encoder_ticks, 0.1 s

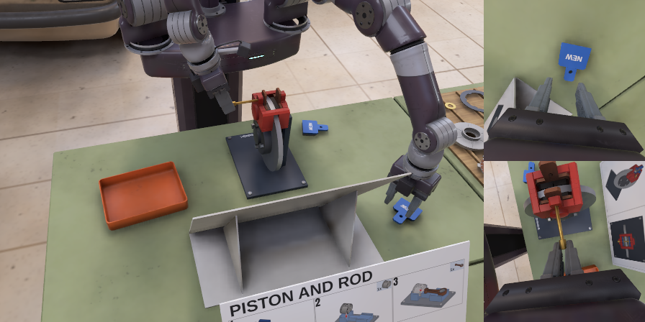R joints -15 0 29 130 56 24 55, 293 -50 1031, 1 35 -94, 100 -4 0, 10. L joints 12 67 12 56 0 45 -74, 573 300 866, 0 0 -100, 88 47 0, 46. Torso joints 779. Base. Camera 1021 -254 1619, -66 22 -72, 30 95 2
1879,2049,2383,3526,2680,2321,2676,10,2187,2816,2182,2685,2048,2557,1202,46,779,0,0,2048

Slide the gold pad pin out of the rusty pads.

1924,2020,2461,3495,2767,2353,2549,0,2188,2816,2182,2685,2048,2557,1201,46,779,0,0,2048
